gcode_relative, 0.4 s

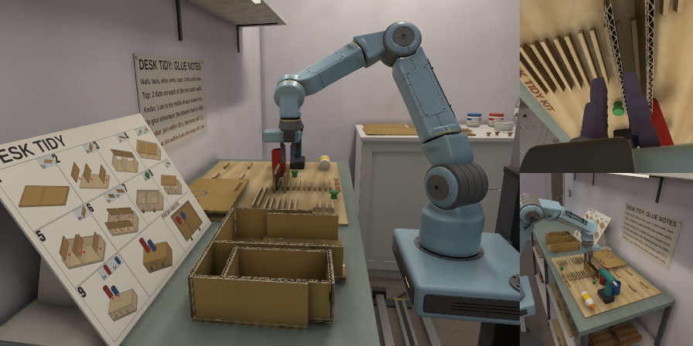R 491 -77 958, 0 0 -100, 100 3 0, 15. Base. Camera 381 976 1205, 18 -95 -26, -98 -18 -3

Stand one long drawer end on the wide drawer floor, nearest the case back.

G91 G1 X5.6 Y-26.8 Z-1.0
